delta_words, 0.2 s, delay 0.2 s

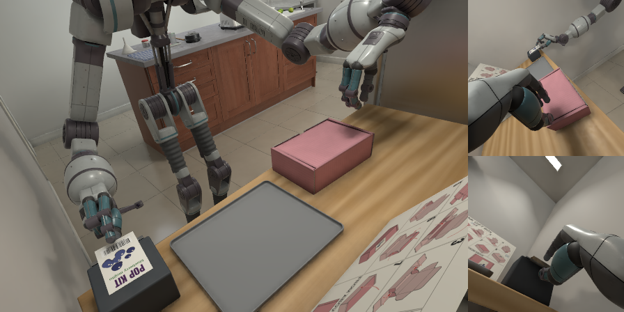R -295 407 378, 51 13 -85, 6 -99 -12, 10, tips 21 36 154, 23 80 155, 9 54 92. L 284 316 707, -1 100 0, 81 1 59, 27, tips 21 -34 153, 30 -82 154, 6 -82 155. Base. Camera 1363, -7 54 84, 99 14 0

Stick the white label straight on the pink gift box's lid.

R right 1 up 1 tipaway 0 close 5t501506500i501495500m500500501 L up 1 away 1 tipaway 0t500500500i500500500m500500500 B500500500
